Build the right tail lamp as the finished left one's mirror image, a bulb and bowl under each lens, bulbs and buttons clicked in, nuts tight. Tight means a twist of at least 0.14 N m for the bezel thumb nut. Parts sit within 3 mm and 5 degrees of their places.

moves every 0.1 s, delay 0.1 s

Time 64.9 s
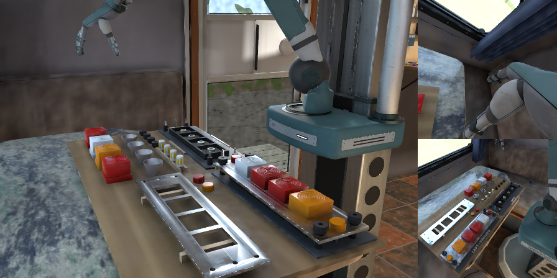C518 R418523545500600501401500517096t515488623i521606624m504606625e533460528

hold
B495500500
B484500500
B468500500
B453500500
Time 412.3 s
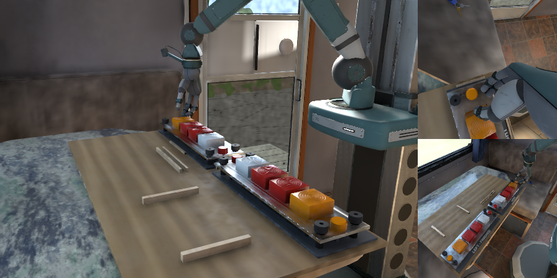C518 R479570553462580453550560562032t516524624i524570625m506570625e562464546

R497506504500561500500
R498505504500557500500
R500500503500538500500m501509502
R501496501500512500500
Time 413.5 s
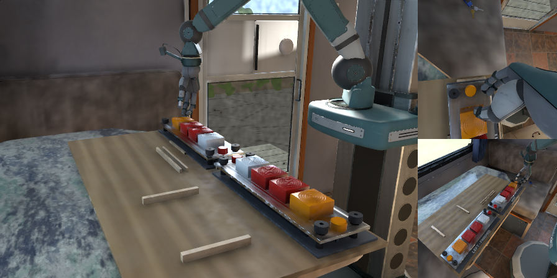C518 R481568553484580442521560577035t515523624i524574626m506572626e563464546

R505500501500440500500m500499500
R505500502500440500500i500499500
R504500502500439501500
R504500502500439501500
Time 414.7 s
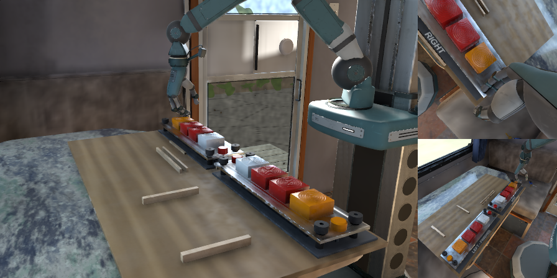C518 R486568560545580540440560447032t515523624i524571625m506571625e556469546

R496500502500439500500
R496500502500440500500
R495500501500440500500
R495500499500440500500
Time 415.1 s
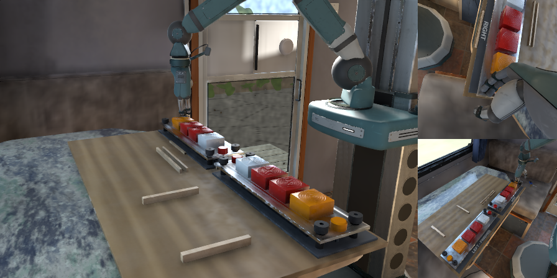C518 R483568562499580560501560420032t515523624i524571625m506571625e557468544

R496500498500440499500
R496500497500440499500
R496500497500440500500
R497499496500444500500
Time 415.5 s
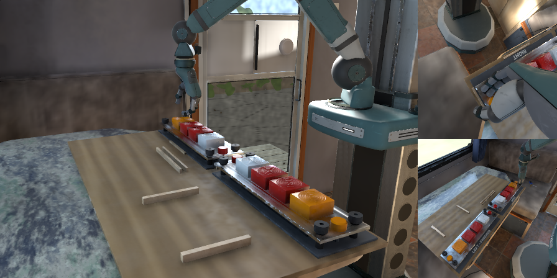C518 R479568560454580539561560448032t515523624i524571625m506571625e559466543

R499500497500463500500
hold
R500500500
R500499501500500500500
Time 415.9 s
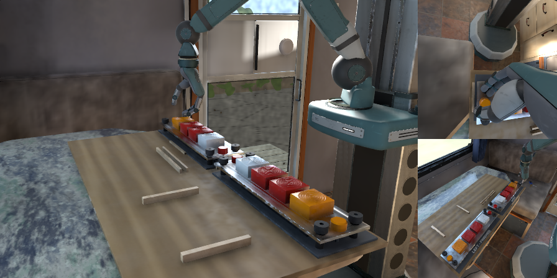C518 R478568558442580516577560479032t515523624i524571625m506571625e561465543

hold
R500500500
R499502500
R498508500
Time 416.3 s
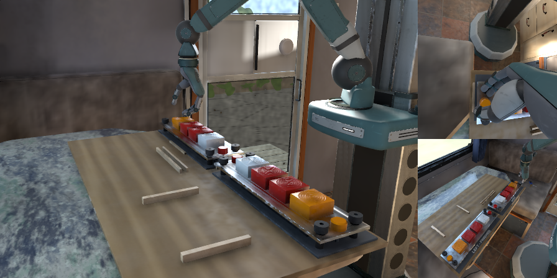C518 R478568558442580516577560479032t515523624i524571625m506571625e562465544

R498513501
R498513501
R496513501500504500500
R496512503500523501500
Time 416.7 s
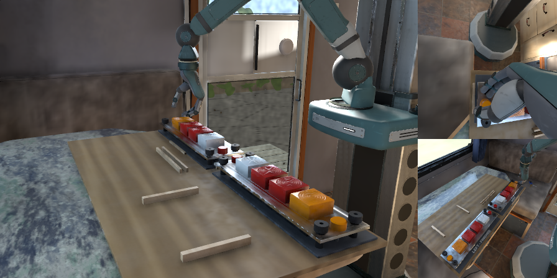C518 R478571558443580516577560479028t515523624i523566624m506566623e560466544

R497511506500543501500i501506501m501506503
R498511507500554501500i501508502m501508504
R500511507500557501500i501509502m501509504
R502511507500557502500i501509502m501510504
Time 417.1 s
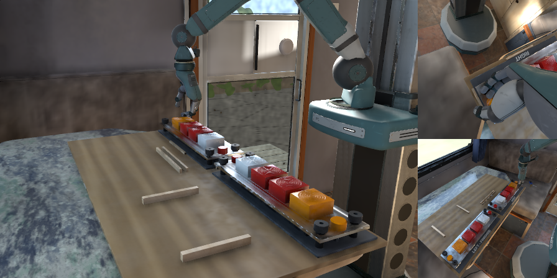C518 R480571560462580546553559439027t516523624i524566624m506565624e558467544

R503511507500557502500i500510502m501510504
R504511506500557501500i500511502m501511504
R506512505500558500500i500512502m501512504
R507512503500557500500
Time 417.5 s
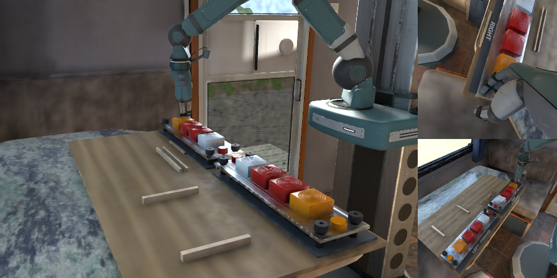C518 R483571562505580560493560421028t516523624i523566625m506566624e556469544

R507512502500557500500i501513502m501513504
R507512501500557499500
R507512499499557499500i501514501m501514503
R507512498499557498500i502515501m501514503
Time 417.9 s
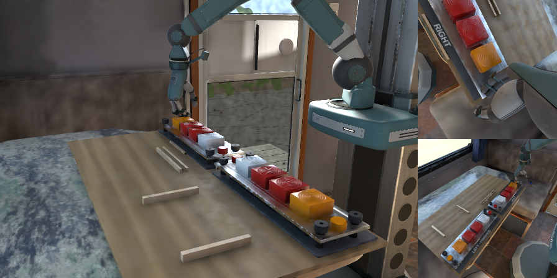C518 R486571560545580538437559450028t516524624i523567625m506567625e555470546

R507512496499557498500i502516502m501515504
R506512495499557497500m501515504
R505512493499556497500i503516502m501515505
R503513492499556497500i503517502m501515505
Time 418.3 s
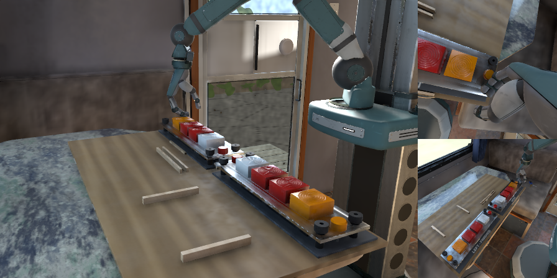C518 R487570557558581494419558509030t516524624i523568625m507569624e556469547

R502513492499557497500m501515505
R501513491499557497500i504517502
R500513490499557497500i504517502m501515505
R498514491499556497500m501515505
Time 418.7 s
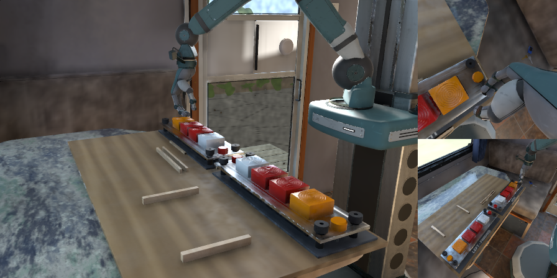C518 R485570554535581453449558563031t516523624i523569625m507570624e559467548

R497514492499556497500i504517501m501515505
R495514493499557497500i504517501m501515505
R494514494499557498500
R493515496499557498500
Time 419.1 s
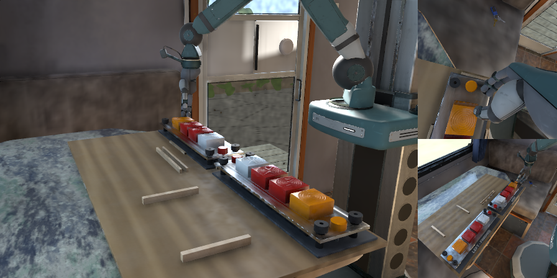C518 R482570553491580440510560579032t516523624i524570625m507570625e561465547

R493515498499557499500m500515505
R492515499500558499500
R492515500500558500500
R493515502500557500500m500515505
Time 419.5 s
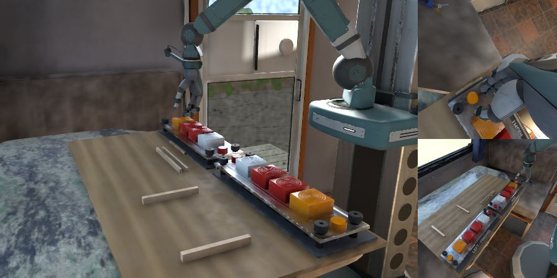C518 R479570554452580464564560548032t516523624i524570625m507570625e562465545

R494515503500554500500
R494515502500535501500
R494514501500515501500i503517502
hold
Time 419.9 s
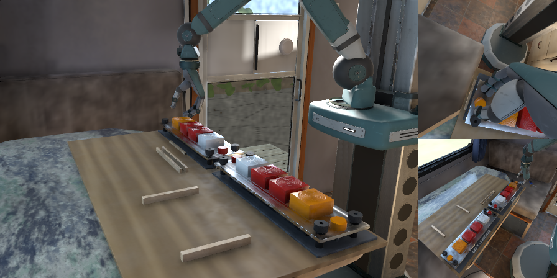C518 R478570557441580497580559503032t516523624i524570625m506570625e561465544

hold
R495502500
R495490500
R496484501m500511502
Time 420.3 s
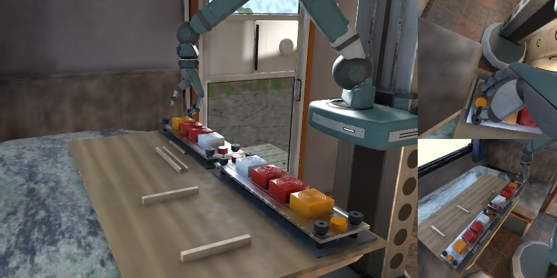C518 R477568557441581498581559502038t515523624i525576627m506576628e561465544

R500480501t500494500i501512498m500510499
R503473501t500483500i498508497m500509496
R505466502t500477500i497509498m500511496
R508462504500501501500i498505500m500507497
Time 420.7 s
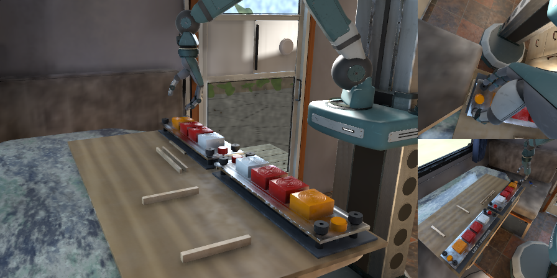C518 R477559557440580498580560502062t515514624i526591625m506590627e565463544

R510463504m500503499
R508472503500501500500i499499500
R505482502
R502492501
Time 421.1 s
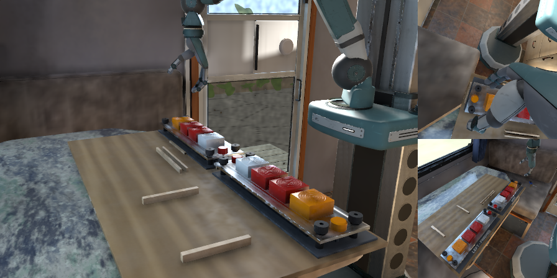C518 R481545559440580499580560501080t515500624i524594625m506595625e573459543

hold
hold
hold
hold
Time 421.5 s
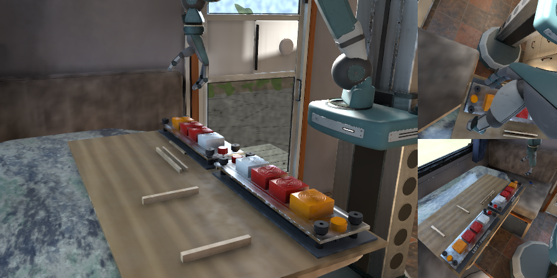C518 R481544559440580499580560501080t515500624i523594625m506595626e574458543

hold
hold
hold
hold
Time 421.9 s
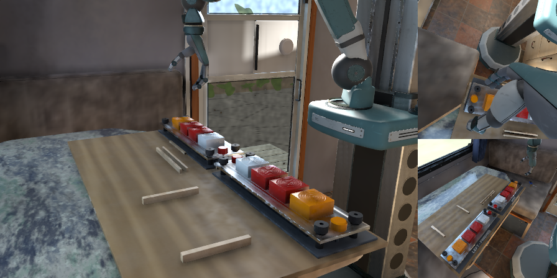C518 R481544559440580499580560501080t515500624i523594625m506595626e574458543

hold
hold
hold
hold
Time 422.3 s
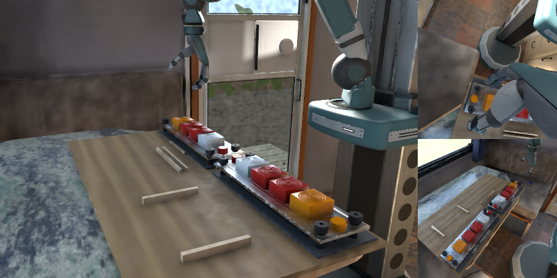C518 R481544559440580499580560501080t515500624i523594625m506595626e574458543

done
